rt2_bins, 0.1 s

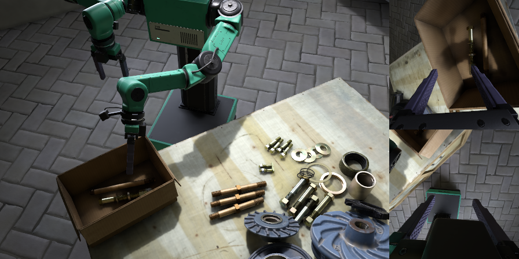R 455 -94 287, 0 0 -100, 0 -100 0, 80. L 692 55 180, 54 4 -84, -75 -44 -50, 70. Camera 1172 461 1060, -59 -23 -77, -32 95 -4

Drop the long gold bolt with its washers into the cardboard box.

0 128 128 128 128 128 128 0 127 128 129 128 129 128 0
